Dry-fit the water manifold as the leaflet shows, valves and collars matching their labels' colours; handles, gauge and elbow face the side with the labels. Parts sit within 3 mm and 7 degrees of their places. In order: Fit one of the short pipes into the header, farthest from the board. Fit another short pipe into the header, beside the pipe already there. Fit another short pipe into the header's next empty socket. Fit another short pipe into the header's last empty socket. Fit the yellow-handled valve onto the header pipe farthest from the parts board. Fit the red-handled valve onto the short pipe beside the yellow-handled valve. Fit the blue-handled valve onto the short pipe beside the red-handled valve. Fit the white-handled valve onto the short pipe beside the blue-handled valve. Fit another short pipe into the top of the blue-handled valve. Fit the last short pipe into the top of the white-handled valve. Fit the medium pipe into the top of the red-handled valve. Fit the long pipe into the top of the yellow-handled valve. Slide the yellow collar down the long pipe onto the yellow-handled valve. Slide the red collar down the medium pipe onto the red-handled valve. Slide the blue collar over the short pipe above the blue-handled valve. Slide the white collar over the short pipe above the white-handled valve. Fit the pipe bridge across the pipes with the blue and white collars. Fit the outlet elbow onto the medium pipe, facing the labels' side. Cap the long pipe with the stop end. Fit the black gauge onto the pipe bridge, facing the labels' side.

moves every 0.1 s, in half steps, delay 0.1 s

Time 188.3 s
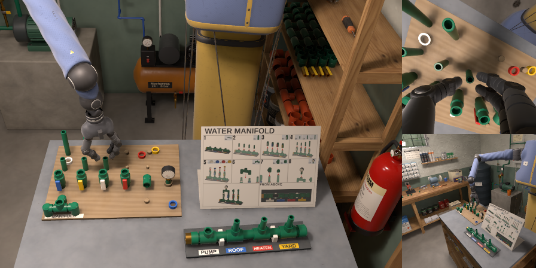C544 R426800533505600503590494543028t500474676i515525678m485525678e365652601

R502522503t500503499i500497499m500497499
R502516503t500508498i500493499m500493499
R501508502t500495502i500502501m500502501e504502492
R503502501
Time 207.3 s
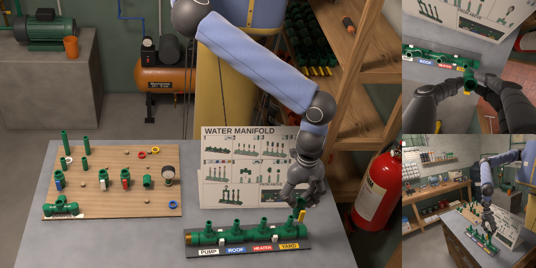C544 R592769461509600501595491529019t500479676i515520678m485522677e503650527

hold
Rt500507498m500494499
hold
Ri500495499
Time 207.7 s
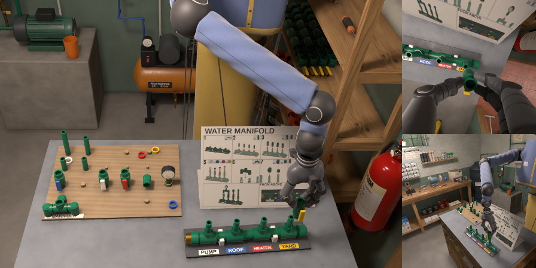C544 R592769461509600501595491529019t500478676i515519678m485521677e503650527

Rm500494498
Rt500506498i500496499m500495498
R501496504t500504499i500497499
Ri500498499m500497499
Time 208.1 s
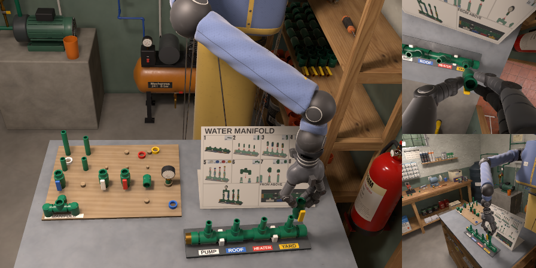C544 R592769461509600501595491529019t500479676i515519678m485521678e503650527

R499498506t500503499i500499499
R496502508t500503499m500498499
R493504512i500499500
R491506516m500497499
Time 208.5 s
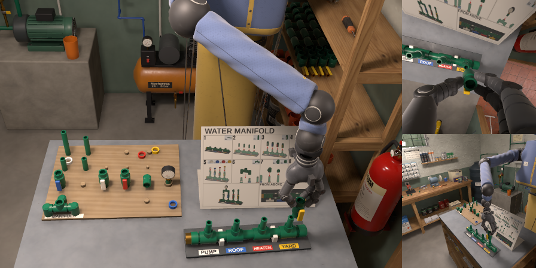C544 R591769462509600501595491529020t500478677i515520678m485522678e502650527

R492510513501500502500t500504499i500497500m500496499
R495512511i500497499
R500512507
R501512504i500498499
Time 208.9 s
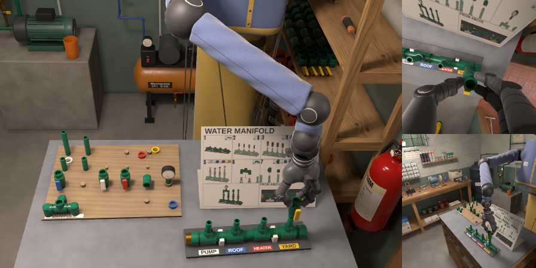C544 R589771464508600501595492529020t500478677i515520678m485522677e500652527

R502512503t500503499i500499500m500497500e513510501
R501512502e512506504
R501512502m500498499
R501516502t500502499i500499499m500498499
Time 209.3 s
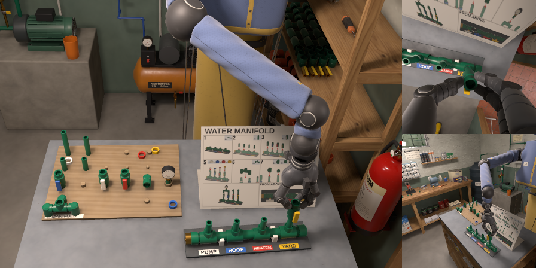C544 R589775465508600501595492529020t500478677i515520678m485522678e500653527

R501518504t500501499m500499499
R501512502i500500499
R501508502t500503499i500499500m500498499
Rt500506498i500497499m500496499
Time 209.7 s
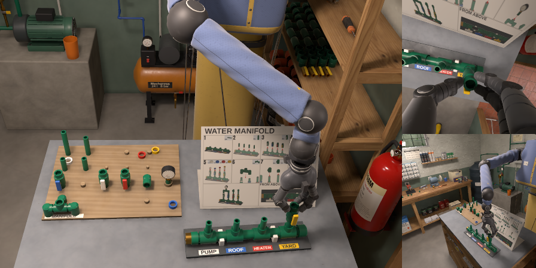C544 R589779464508600501595492529021t500478676i515520678m485522678e501655527

Rt500509497i500494498m500493498
Rt500510497i500493498m500492498
Rt500509497
Rt500504499i500497499m500496499
R502498503t500499500i500501500m500501500
R502496503t500498500i500502500m500502500
Rt500497500i500503500m500503500
R501490502t500496500i500504500m500504500
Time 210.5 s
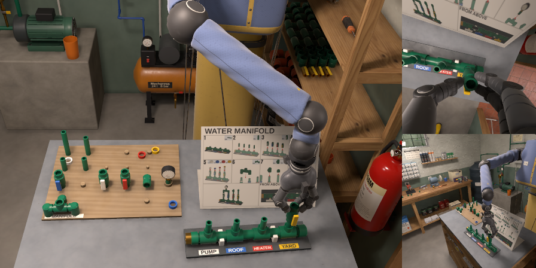C544 R589779464508600501595492529022t500477676i515521678m485523678e501655527

R502482503t500491500i500509500m500508500
R498470504t500488500i500512500m500510500
R493460504
R478458503
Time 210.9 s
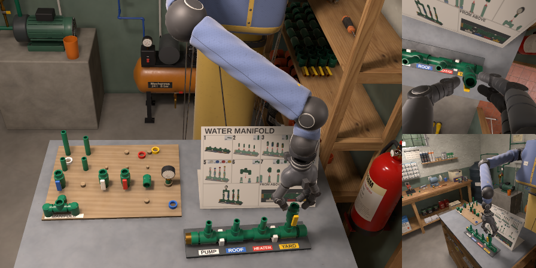C544 R588774465508600501595492529041t500467676i515531678m485532678e500653527

R456464506
R430474506500498500500
R409488508e420486499
R396500507502498499500
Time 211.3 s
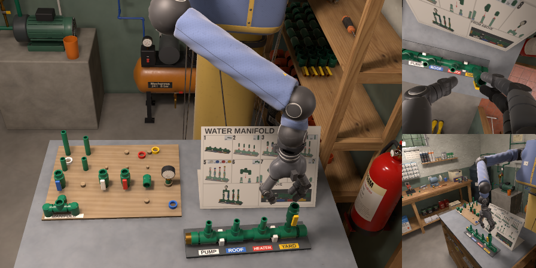C544 R576768465508600500595492530048t500464676i515535678m485535678e488648526

R395508508502496499500
R394512511501496502500
R398514513e423500511
R397516516501498502500
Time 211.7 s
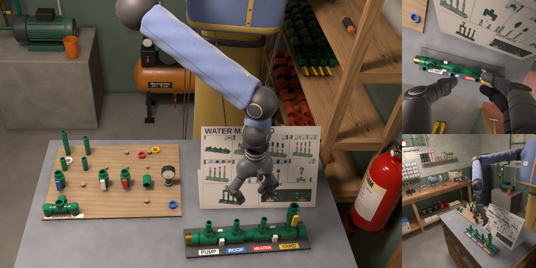C544 R553770467508600501594492532048t500464676i515535678m485535678e467647528

R394516518501496502500
R396518521
R397516526501498502500
R400516531501496502500
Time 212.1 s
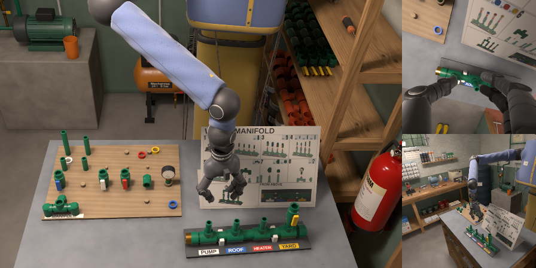C544 R529775470508600501594492534048t500464676i515535678m485535678e447647533

R401516535
R403516539500496500500e421496534
R404516543e424494537
R406516546501498502500e426502540
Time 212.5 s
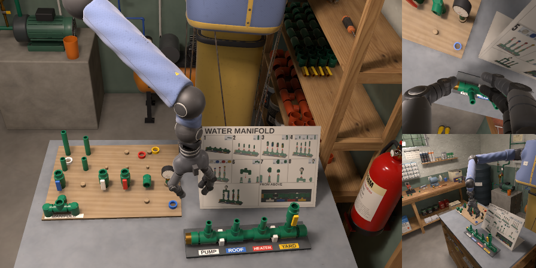C544 R506779478507600501593493536048t500464676i515535678m485535678e428647540

R405518549501496502500e425506543
R409518554e423508547
R410512556503498501500e429502548
R413516561503496501500e432502550
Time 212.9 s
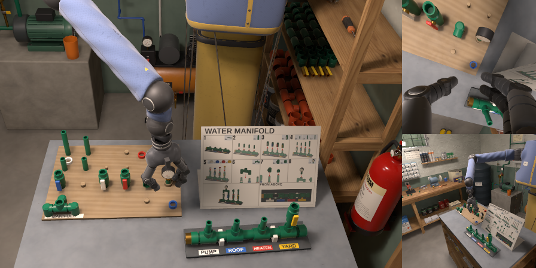C544 R485783489507600502592493538048t500464676i515535678m485535678e410646551

R415518564
R418516565500498500500
R418514565501498502500
R420516563501498502500e441504556
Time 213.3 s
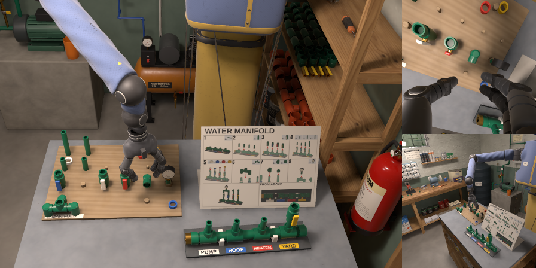C544 R466787502507600502591493540048t500464676i515535678m485535678e393647564

R425514560501498502500e446502556
R441510549500498500500e456502549
R457508536e467508537
R476502521e482504519
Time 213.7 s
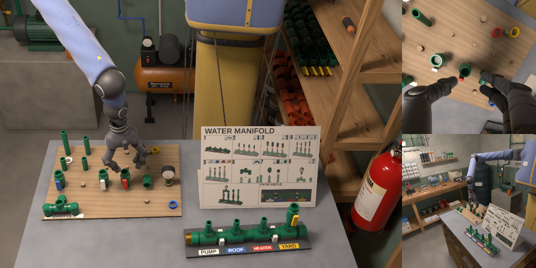C544 R450791514507600503591493542048t500464676i515535678m485535678e381647577

R491498508e493506504
R501496502e499506498
Re501504497
hold
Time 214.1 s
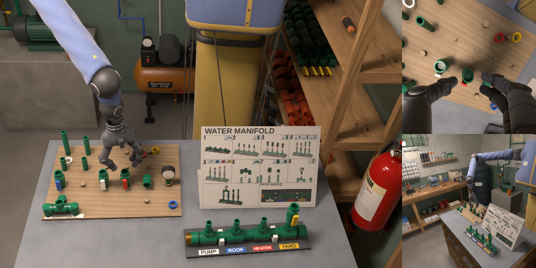C544 R448791515506600503591493542048t500464676i515535678m485535678e378647580

R501502502t500504500i500496500m500496500
R502512499500504500500
R502522499500506500500t500504500m500496500
R502526499500504500500t500500501i500500501m500501500
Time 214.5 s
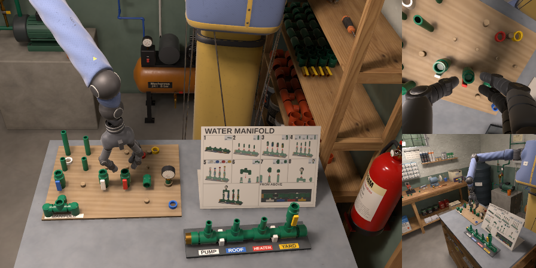C544 R447793515507600503591493540042t500467676i515532678m485532678e379648579

R503526501500504500500t500506498i500496499m500496499
R503524501498502501500t500502500i500498500m500498500
R502518503t500507498i500495499m500495499
R502512503t500513497i500490498m500490498
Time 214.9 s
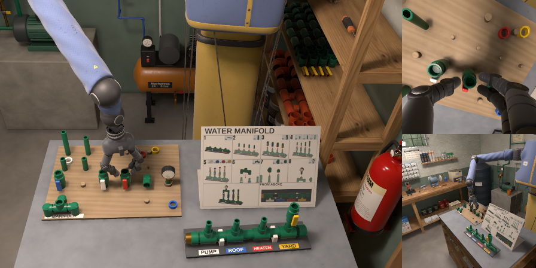C544 R448800515506600503592493538036t500471676i515529677m485529677e380652578

R501504502t500502500i500499500m500499500
Rt500495502i500502501m500502501
Rt500490503m500505502
Rt500494501
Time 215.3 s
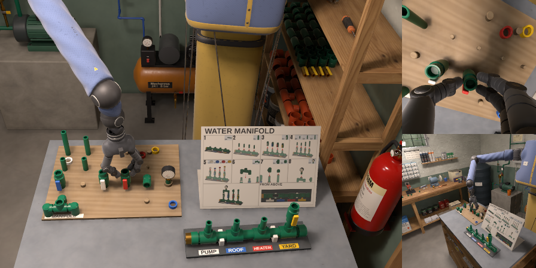C544 R447801515506600502592493538031t500473676i515527677m485527677e380653578

Rt500498500
Rt500505500i500496500m500495500
Rt500505500
Ri500495500m500495500
Rt500505500i500496500m500495500
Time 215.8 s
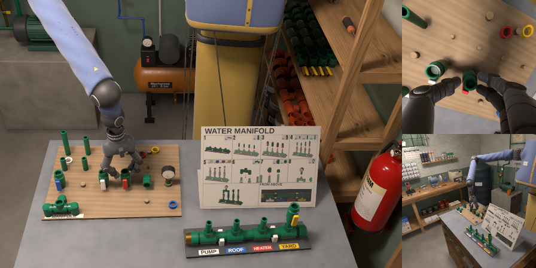C544 R447801515506600502592493538030t500473677i515526678m485525678e380653578

Rt500503499i500498499m500498499
Rt500512496i500492497m500491497
Rt500515495i500489497m500489497
Rt500509497i500494499m500493498
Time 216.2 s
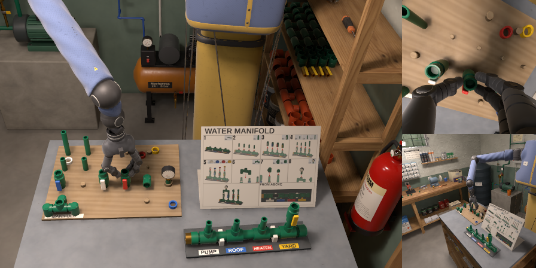C544 R447801515506600502592493538021t500478676i515521677m485522677e380653578

R503494501t500509497i500494498m500491497
R503486501i500493498m500490497
R504478502
R502468503i500494498m500491497
